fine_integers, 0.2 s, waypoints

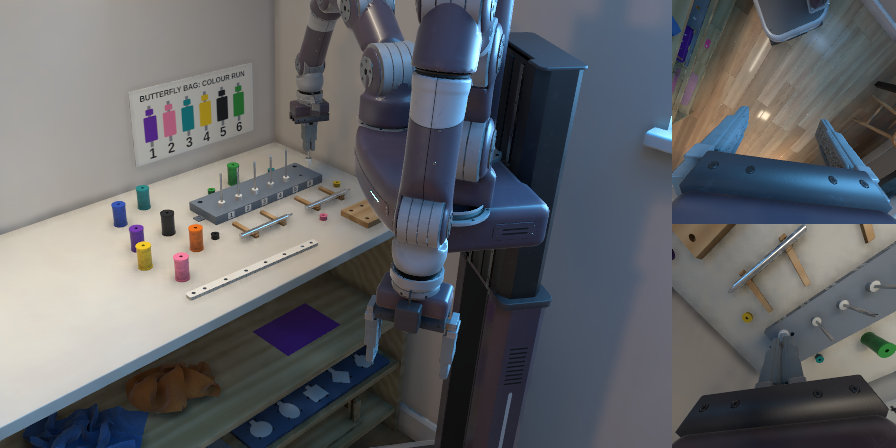R 140 -641 921, 0 1 -100, 98 18 0, 4. L 182 402 1039, 0 -1 -100, -87 50 0, 94. Base. Camera 471 1184 1704, -19 -85 -48, -98 20 4
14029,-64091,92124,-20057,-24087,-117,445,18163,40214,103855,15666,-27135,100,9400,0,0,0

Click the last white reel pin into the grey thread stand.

15664,-66062,90524,-20011,-24233,-91,46,18118,40232,103859,15674,-27199,122,9400,28,-11,11
